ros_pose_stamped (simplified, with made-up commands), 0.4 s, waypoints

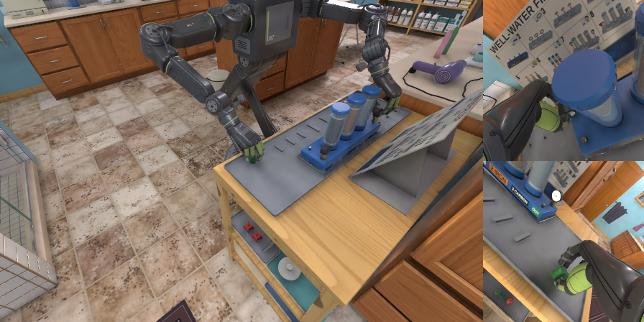R 414 -430 816, 14 4 -99, 97 22 14, 27, tips 15 25 124, 24 67 125, 6 67 125, -10 40 65, -21 39 59. L 603 58 882, 2 -3 -100, -100 0 -2, 13, tips 14 -30 124, 24 -57 125, 6 -59 125, -10 -43 56, -22 -41 51. Base. Camera 863 -825 1379, -57 43 -70, 63 77 -3
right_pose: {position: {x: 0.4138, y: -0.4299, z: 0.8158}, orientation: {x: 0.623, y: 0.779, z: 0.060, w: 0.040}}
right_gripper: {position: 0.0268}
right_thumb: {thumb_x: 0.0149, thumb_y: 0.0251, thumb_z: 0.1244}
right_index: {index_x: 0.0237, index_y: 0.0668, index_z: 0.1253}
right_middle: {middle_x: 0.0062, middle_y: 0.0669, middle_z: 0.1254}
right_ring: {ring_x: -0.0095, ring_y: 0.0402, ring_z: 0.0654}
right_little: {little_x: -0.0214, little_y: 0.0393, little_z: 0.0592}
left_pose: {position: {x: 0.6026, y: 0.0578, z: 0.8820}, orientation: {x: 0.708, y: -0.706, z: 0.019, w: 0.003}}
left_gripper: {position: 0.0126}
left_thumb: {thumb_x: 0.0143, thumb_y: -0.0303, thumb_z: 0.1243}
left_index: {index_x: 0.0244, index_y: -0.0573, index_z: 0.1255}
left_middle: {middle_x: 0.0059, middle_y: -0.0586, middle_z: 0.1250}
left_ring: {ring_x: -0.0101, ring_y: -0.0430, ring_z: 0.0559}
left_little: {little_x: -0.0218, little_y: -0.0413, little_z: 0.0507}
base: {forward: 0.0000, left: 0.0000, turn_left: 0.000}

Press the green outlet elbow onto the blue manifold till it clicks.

right_pose: {position: {x: 0.4138, y: -0.4300, z: 0.8105}, orientation: {x: 0.624, y: 0.778, z: 0.059, w: 0.041}}
right_gripper: {position: 0.0133}
right_thumb: {thumb_x: 0.0150, thumb_y: 0.0314, thumb_z: 0.1244}
right_index: {index_x: 0.0237, index_y: 0.0590, index_z: 0.1253}
right_middle: {middle_x: 0.0062, middle_y: 0.0588, middle_z: 0.1254}
right_ring: {ring_x: -0.0095, ring_y: 0.0402, ring_z: 0.0648}
right_little: {little_x: -0.0207, little_y: 0.0388, little_z: 0.0594}
left_pose: {position: {x: 0.6023, y: 0.0580, z: 0.8824}, orientation: {x: 0.708, y: -0.706, z: 0.019, w: 0.004}}
left_gripper: {position: 0.0005}
left_thumb: {thumb_x: 0.0169, thumb_y: -0.0508, thumb_z: 0.1172}
left_index: {index_x: 0.0221, index_y: -0.0466, index_z: 0.1215}
left_middle: {middle_x: 0.0054, middle_y: -0.0501, middle_z: 0.1211}
left_ring: {ring_x: -0.0102, ring_y: -0.0433, ring_z: 0.0558}
left_little: {little_x: -0.0214, little_y: -0.0413, little_z: 0.0507}
base: {forward: 0.0001, left: 0.0001, turn_left: 0.000}
